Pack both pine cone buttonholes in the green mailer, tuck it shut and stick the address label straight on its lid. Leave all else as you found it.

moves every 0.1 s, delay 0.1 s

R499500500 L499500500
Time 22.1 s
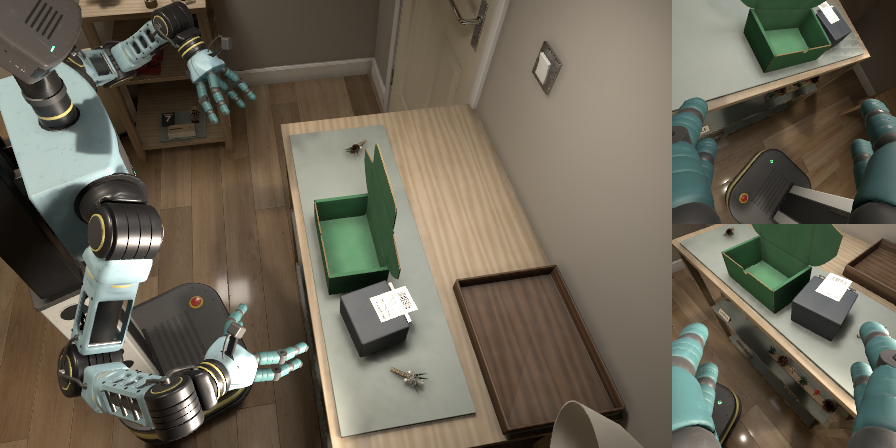C555 R472715338548553570583498445112t519434631i519566631m481566631r481434631e391731329 L442705474557564448469457415112t519566631i519434631m481434631r481566631e356719524

B501499496
B503498485
B506497470
B509495456
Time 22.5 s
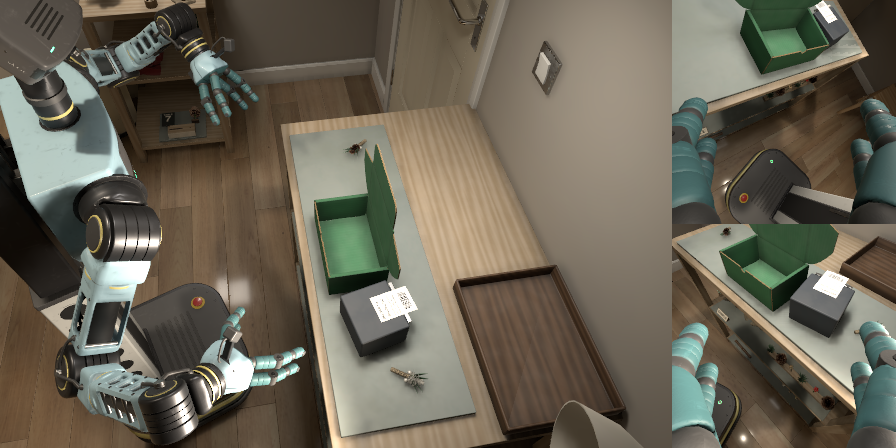C555 R470715335550553569582498442112t519434631i519566631m481566631r481434631e390731329 L444705471555563446467457416112t519566631i519434631m481434631r481566631e358719525

B511493444
B513491436
B514491431
B514491429
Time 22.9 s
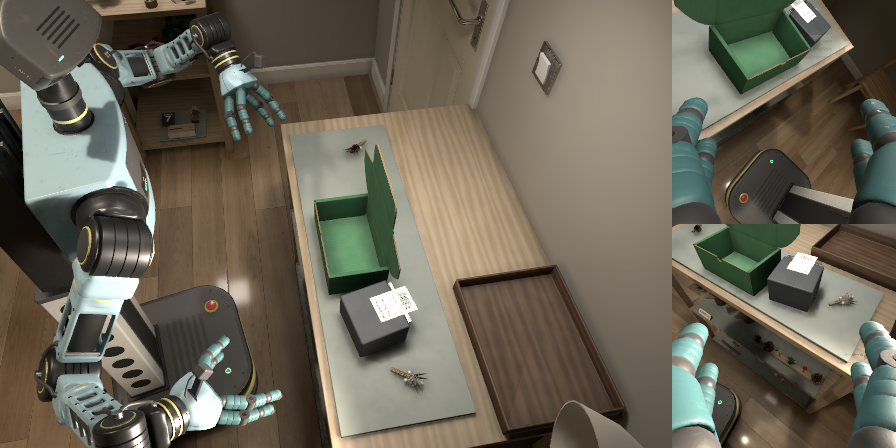C555 R462715318561553559570498429112t519434631i519566631m481566631r481434631e383731326 L460705457545563437453457423112t519566631i519434631m481434631r481566631e383719524

B513491430
B512491435
B511492443
B509494453
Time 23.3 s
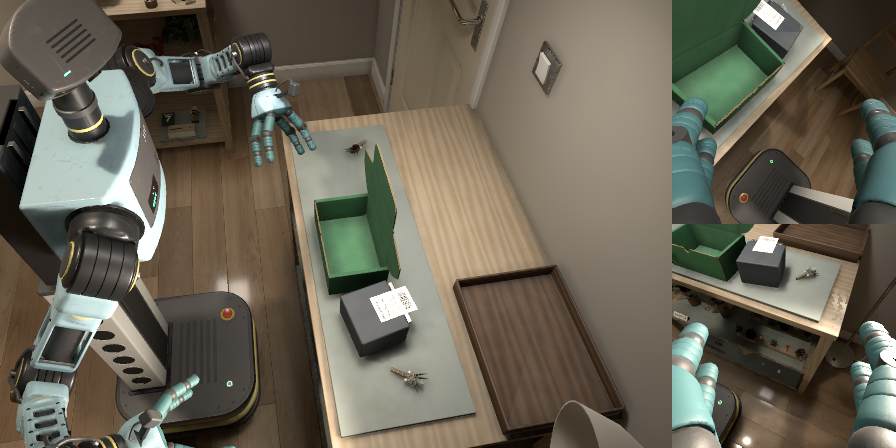C555 R448715300572553545554498416112t519434631i519566631m481566631r481434631e372731325 L475705436531564429438457435112t519566631i519434631m481434631r481566631e414719518

B507496466
B504498481
hold
hold
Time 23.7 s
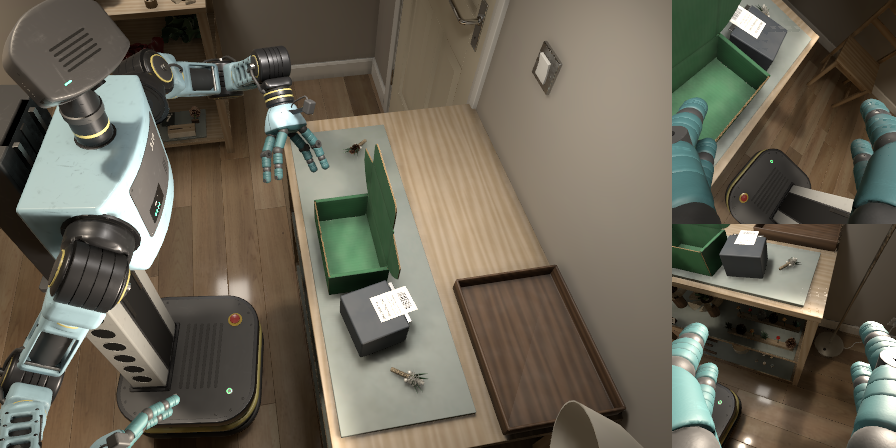C555 R441715293576553538546498411112t519434631i519566631m481566631r481434631e367731325 L480705426524564427432457440112t519566631i519434631m481434631r481566631e429718513

hold
hold
hold
hold
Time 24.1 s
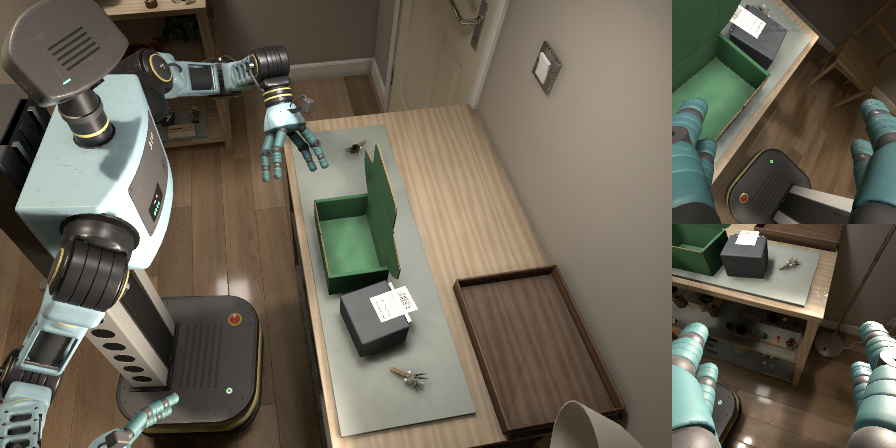C555 R441715294576553539547498412112t519434631i519566631m481566631r481434631e367731325 L480705427525564427432457440112t519566631i519434631m481434631r481566631e429719513

R499497500e500497500 L499497500e500497500
R499491501e500491500 L499491501e500491500
R499483501e500484500 L499483501e500484500
R499476500e500478499 L499476501e501477500
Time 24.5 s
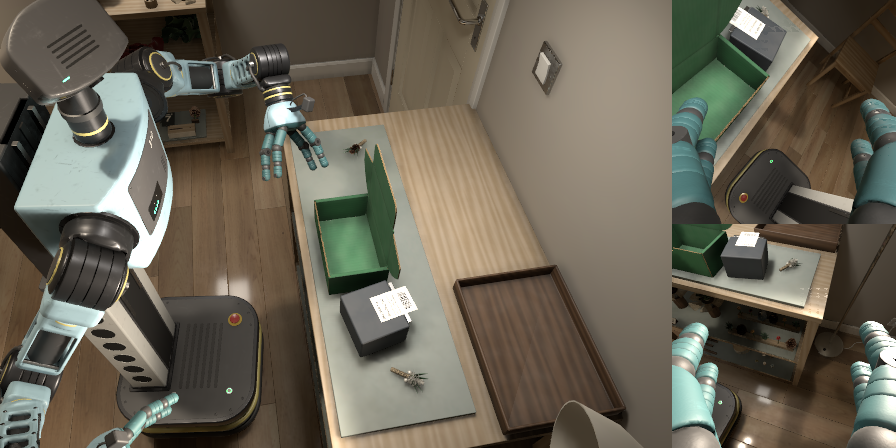C555 R441713294576553539547498412112t519434631i519566631m481566631r481434631e367730324 L480704427524564427432457440112t519566631i519434631m481434631r481566631e429717513

R499470500e500474497 L499470500e504473499
R499469500e500473497 L499469500e504472499
R500471501e500473498 L500471500e502473500
R500473501e500474500 L500473500e500474500
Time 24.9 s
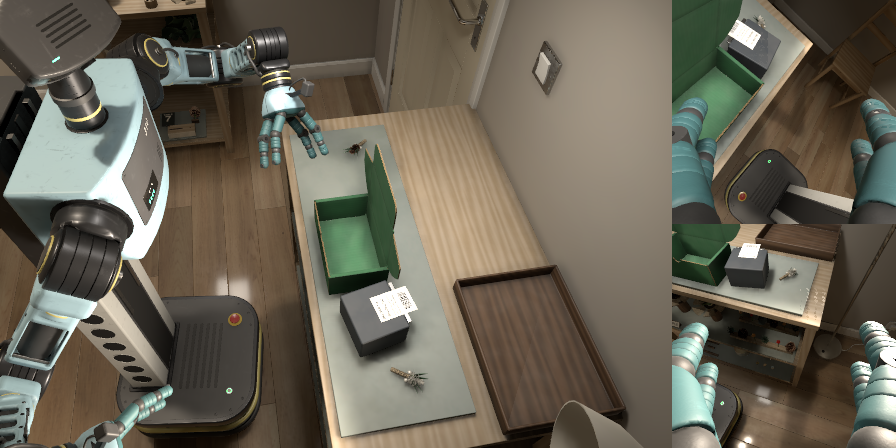C555 R441703294576553538547498412112t519434631i519566631m481566631r481434631e367721324 L480693427525564427432457440112t519566631i519434631m481434631r481566631e430709513

R499474501e500474501 L499474501e499474500
R499474500e500474501 L499474501e499474500
R499473500e500474500 L499473501e500473500
R499473500e500474500 L499474500e500474500
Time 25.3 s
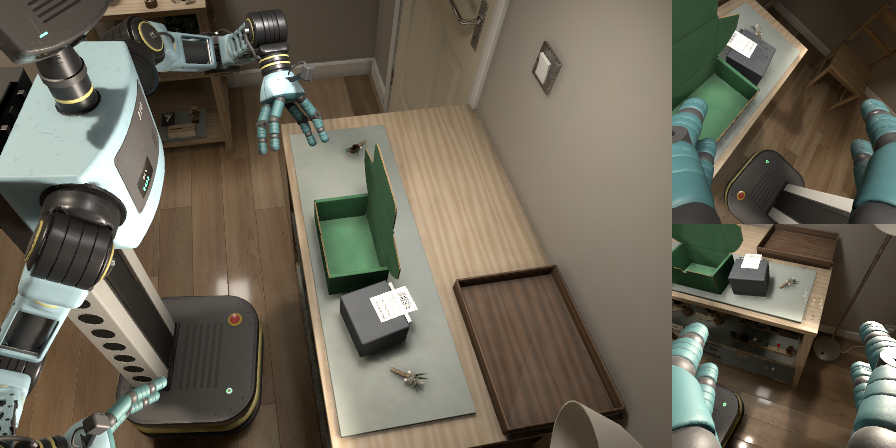C555 R441694294576553539547498412112t519434631i519566631m481566631r481434631e367712324 L480684427524564427432457440112t519566631i519434631m481434631r481566631e430700513

R499475500e500474501 L499475500e499474500
R499474501e500474501 L499474500e499474500
R499473501e500474500 L499473500e500473500
R499473501e500474500 L499474501e500474500
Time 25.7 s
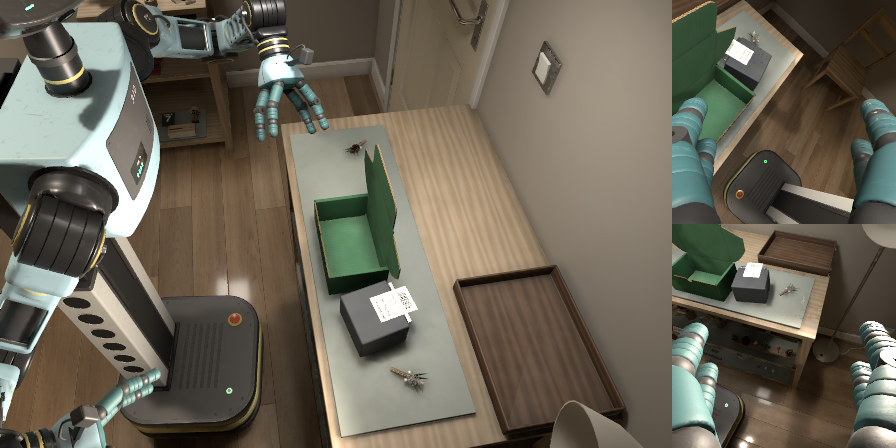C555 R441685294576553539547498412112t519434631i519566631m481566631r481434631e367703324 L480675427524564427432457440112t519566631i519434631m481434631r481566631e430691513

R499477500e500475502 L499478501e498476500
R500484500e500479504 L499484501e495480501
hold
hold
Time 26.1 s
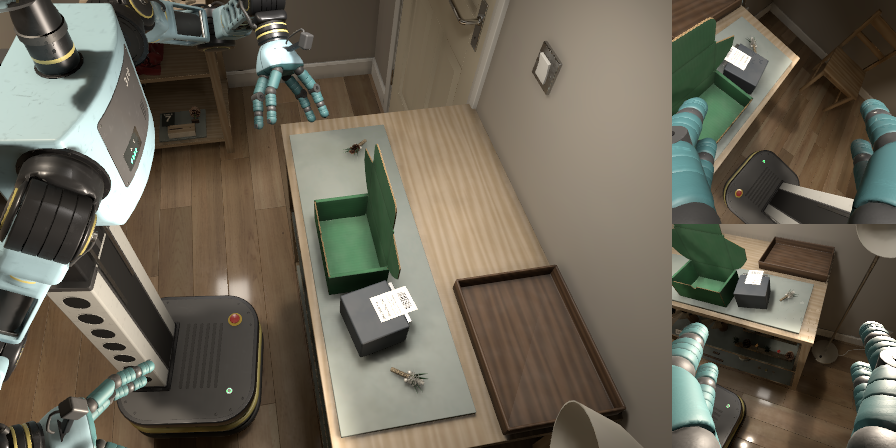C555 R441678294576553539547498411112t519434631i519566631m481566631r481434631e367694324 L480668427524564427432457440112t519566631i519434631m481434631r481566631e429682513

hold
R500499501501501500500t500501500i500499500m500499500r500501500 L500499500499499501500t500499500i500501500m500501500r500499500
R503500501508505503500t500512500i500488500m500488500r500512500e489491500 L504500502496495507500t500488500i500512500m500512500r500488500
R507503502518510506500e485487499 L509501505492489515500t500488500i500512500m500512500r500488500
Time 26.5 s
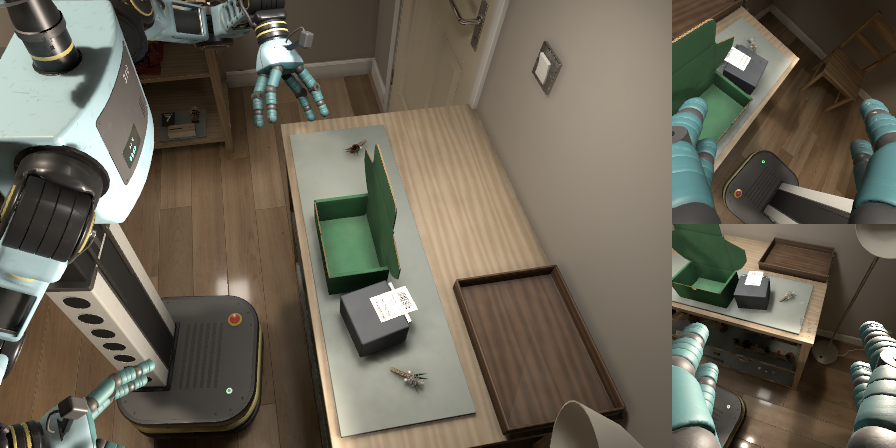C555 R442677294576552538546499411112t519435631i519565631m481565631r481435631e367693325 L480668427524563427433456440112t519565631i519435631m481435631r481565631e429681513

R511505503529515510500t500511499i500489499m500489499r500511499 L514503509486482524500t500489500i500511500m500511500r500489500
R515507504536519513500t500511499i500490499m500490499r500510499 L517505512482477530500t500489500i500511500m500511500r500489500
R517508505541521515500t500512500i500489500m500489500r500511500 L520506513480474534500t500489500i500511500m500511500r500489500
R518509505543522516500t500513500i500488500m500488500r500512500e502502502 L520507514479474536500t500489500i500511500m500511500r500489500
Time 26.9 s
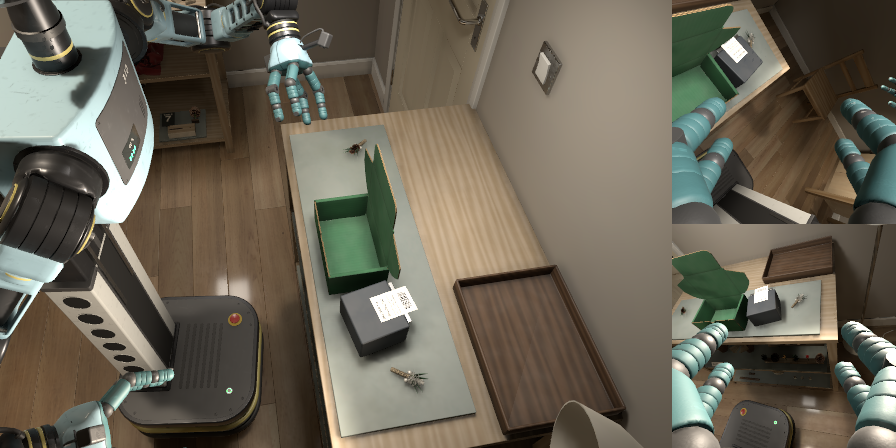C555 R446679295577548542527535410082t519452631i519550631m481550631r481450631e363690324 L485669430523557421463430438083t519549631i519450631m481450631r481550631e427683512

R517510505544521516500t500513500i500488500m500488500r500512500 L520508514479474537500t500489500i500511500m500511500r500489500
R517511505544521517500t500512500i500488500m500488500r500512500 L518509515478475538500t500489500i500511500m500511500r500489500
R517512505544520517500t500512500i500488500m500488500r500512500 L517509515478476538500t500489500i500511500m500511500r500489500e488512494
R517512506544519518500t500512500i500488500m500488500r500512500 L516509515478476538500t500488500i500512500m500512500r500488500e487512493
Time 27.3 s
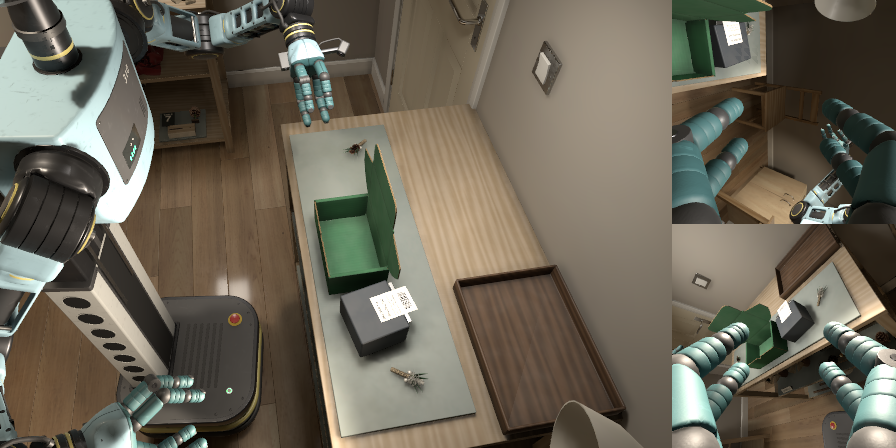C555 R453683297579540546496579439052t519468631i519536631m481536631r481464631e363690324 L492672434525547415517412456056t519535631i519463632m481463632r481537632e422686511

R516512506545518518500t500511500i500488500m500488500r500512500 L516510515477477538500t500488500i500512500m500512500r500488500e487511494
R516512506545518518500t500505500i500489500m500489500r500511500 L515511516476478538500t500494499i500513499m500513499r500487499e486510495
R516513506545517518500t500503500i500495500m500495500r500505500 L514512516476479538500t500495499i500506499m500506499r500494499e486510495
R517513507545516519500 L513511517475480538500t500499500
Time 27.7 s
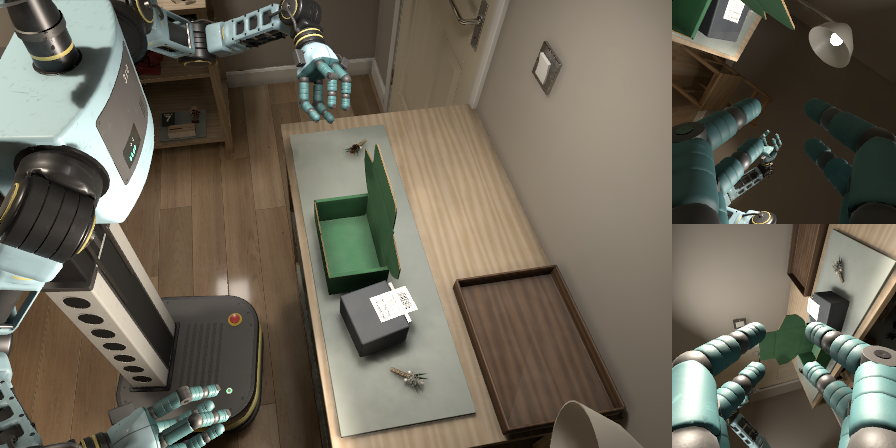C555 R459687299582532548468594492028t519479631i519523631m481523631r481477631e362690325 L498675440530535411564424492030t519523631i519476631m481476631r481524631e418690509

R517514507546515519500t500506499i500494498m500494498r500506498 L513512517474480539500t500494499i500507498m500507498r500493498
R517515508546515519500t500501500i500499500m500499500r500501500 L512512517474481539500t500498500i500503500m500503500r500497500
R516515508546514519500t500499500i500499500m500499500r500501500 L511513516473482538500t500494499i500510498m500510498r500490498
R516516508546513519500 L511514517472483538500t500501501i500499501m500499501r500501501
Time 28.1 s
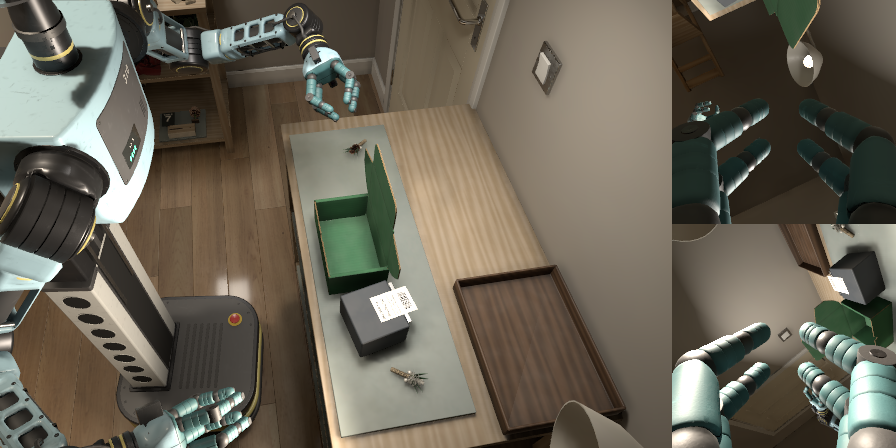C555 R465692301584523549452574547022t519482631i519520631m481520631r481480631e362690324 L503679445537522410589464528021t519519631i519481630m481481630r481519630e413693507

R516516508546512519500 L510514517471483537500
R517516509546512519500 L510514518470483537500e484509491
R518517509547511519500 L509515518469484536500e484509490
R518517510547511519500 L508516518468485536500e484508490
